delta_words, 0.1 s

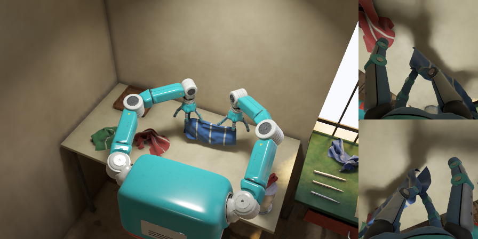R 287 1278 1215, 0 100 0, -27 0 -96, 0, tips 0 -3 124, 75 0 122, 0 10 124, -81 0 120. L 49 1280 1284, 0 100 -1, 28 1 96, 0, tips 0 3 123, 75 0 122, 0 -9 123, -76 0 122. Base. Camera 1460, 0 71 71, 100 0 0

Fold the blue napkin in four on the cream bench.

R right 1 up 3 away 2t500525481i500500500m500466473r495500497 L right 1 up 4 away 1t500476482i500500500m500533474r500500500 B500500500
